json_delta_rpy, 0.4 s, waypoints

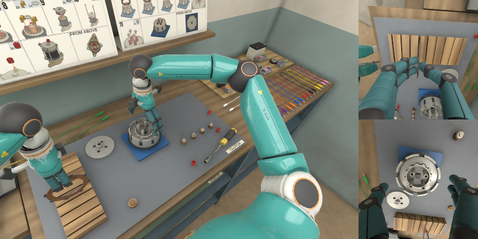R 577 -104 142, 1 0 -100, -97 -23 -1, 126, tips 0 -73 145, 12 71 147, -12 71 147. L 485 204 169, 0 1 -100, 100 1 0, 0, tips 0 8 145, 12 -7 146, -12 -8 146. Base. Camera 130 133 692, 50 -47 -73, -60 -79 9

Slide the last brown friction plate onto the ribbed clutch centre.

{"right": {"position": {"x": 0.1, "y": 0.1, "z": -0.2}, "thumb": {"thumb_x": 0.0, "thumb_y": 0.1, "thumb_z": 0.1}, "index": {"index_x": 0.0, "index_y": -0.8, "index_z": 0.0}, "middle": {"middle_x": 0.0, "middle_y": -0.1, "middle_z": 0.1}}, "left": {"position": {"x": 0.4, "y": 0.4, "z": 2.7}, "rotation": {"roll": -0.6, "pitch": 0.1, "yaw": -0.2}, "thumb": {"thumb_x": 0.0, "thumb_y": -7.7, "thumb_z": -3.4}, "index": {"index_x": 0.0, "index_y": 6.5, "index_z": -2.6}, "middle": {"middle_x": 0.0, "middle_y": 5.4, "middle_z": -2.4}}}
